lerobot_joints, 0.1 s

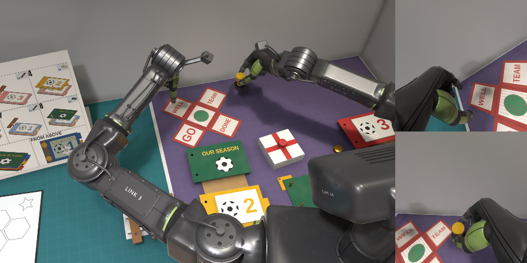R joints 93 4 -84 70 -115 53 -97, 592 170 119, -2 56 -83, 100 5 1, 12, tips 14 28 124, 15 65 126, 7 45 63, -11 43 56, -22 42 51. L joints 83 62 -67 96 61 -85 51, 546 377 91, -4 -2 -100, -94 -35 5, 32, tips 15 -14 125, 15 -77 126, 7 -43 75, -10 -40 66, -21 -39 60. Torso joints 265. Base. Camera -201 242 885, 60 4 -80, 7 -100 0
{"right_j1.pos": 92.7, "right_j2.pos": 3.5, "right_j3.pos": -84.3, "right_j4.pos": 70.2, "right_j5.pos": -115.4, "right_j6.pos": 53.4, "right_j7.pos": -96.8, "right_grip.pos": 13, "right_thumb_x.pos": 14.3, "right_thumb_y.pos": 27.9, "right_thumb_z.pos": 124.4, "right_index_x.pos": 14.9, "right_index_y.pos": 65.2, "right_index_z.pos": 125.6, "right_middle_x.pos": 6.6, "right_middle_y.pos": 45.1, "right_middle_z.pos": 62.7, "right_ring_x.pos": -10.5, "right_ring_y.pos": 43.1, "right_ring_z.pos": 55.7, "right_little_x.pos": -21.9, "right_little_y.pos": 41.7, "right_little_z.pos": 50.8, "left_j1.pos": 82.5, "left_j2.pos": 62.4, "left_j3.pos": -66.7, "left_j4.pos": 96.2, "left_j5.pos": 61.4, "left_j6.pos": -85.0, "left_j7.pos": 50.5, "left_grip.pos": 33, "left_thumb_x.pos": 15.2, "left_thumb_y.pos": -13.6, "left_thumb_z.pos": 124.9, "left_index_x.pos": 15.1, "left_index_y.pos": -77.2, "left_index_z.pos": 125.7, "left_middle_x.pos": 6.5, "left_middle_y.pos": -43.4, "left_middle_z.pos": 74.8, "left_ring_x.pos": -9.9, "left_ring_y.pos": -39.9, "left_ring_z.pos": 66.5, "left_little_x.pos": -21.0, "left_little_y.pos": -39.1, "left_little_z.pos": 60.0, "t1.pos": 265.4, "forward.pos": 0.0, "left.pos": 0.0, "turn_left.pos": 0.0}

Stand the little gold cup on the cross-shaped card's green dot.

{"right_j1.pos": 93.0, "right_j2.pos": -1.3, "right_j3.pos": -85.1, "right_j4.pos": 70.3, "right_j5.pos": -118.4, "right_j6.pos": 54.6, "right_j7.pos": -90.7, "right_grip.pos": 0, "right_thumb_x.pos": 15.5, "right_thumb_y.pos": 35.5, "right_thumb_z.pos": 122.7, "right_index_x.pos": 15.8, "right_index_y.pos": 56.7, "right_index_z.pos": 123.6, "right_middle_x.pos": 6.6, "right_middle_y.pos": 45.0, "right_middle_z.pos": 63.1, "right_ring_x.pos": -10.2, "right_ring_y.pos": 42.6, "right_ring_z.pos": 55.9, "right_little_x.pos": -21.3, "right_little_y.pos": 41.2, "right_little_z.pos": 51.2, "left_j1.pos": 79.2, "left_j2.pos": 64.9, "left_j3.pos": -67.7, "left_j4.pos": 94.4, "left_j5.pos": 61.9, "left_j6.pos": -79.3, "left_j7.pos": 47.2, "left_grip.pos": 21, "left_thumb_x.pos": 15.2, "left_thumb_y.pos": -22.0, "left_thumb_z.pos": 124.9, "left_index_x.pos": 15.1, "left_index_y.pos": -68.2, "left_index_z.pos": 125.7, "left_middle_x.pos": 6.6, "left_middle_y.pos": -43.4, "left_middle_z.pos": 74.7, "left_ring_x.pos": -10.0, "left_ring_y.pos": -40.2, "left_ring_z.pos": 66.5, "left_little_x.pos": -21.4, "left_little_y.pos": -39.2, "left_little_z.pos": 60.2, "t1.pos": 268.1, "forward.pos": 0.0, "left.pos": 0.0, "turn_left.pos": 0.0}
